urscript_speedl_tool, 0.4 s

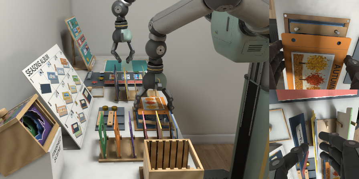R -49 300 1218, 7 100 0, 100 -7 5, 20, tips 0 -20 145, 23 18 146, 0 18 147, -23 18 146. L 77 418 915, 0 100 -1, -100 0 -5, 115, tips 0 68 145, 23 -64 146, 0 -64 146, -23 -65 147. Base. Camera 471, 0 35 94, 100 -1 0

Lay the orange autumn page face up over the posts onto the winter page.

speedl(in_tool([0.000, 0.000, 0.000, 0.00, 0.00, 0.00]), a=5) # right
rq_move(213) # right
set_thumb([0.000, 0.000, 0.000]) # right
set_index([0.000, 0.000, 0.000]) # right
set_middle([0.000, 0.000, 0.000]) # right
set_ring([0.000, 0.000, 0.000]) # right
speedl(in_tool([0.017, 0.002, 0.009, 0.00, -0.03, 0.00]), a=5) # left
rq_move(52) # left
set_thumb([0.000, 0.000, 0.000]) # left
set_index([0.000, 0.000, 0.000]) # left
set_middle([0.000, 0.000, 0.000]) # left
set_ring([0.000, 0.000, 0.000]) # left
set_base([0.000, 0.000, 0.000])
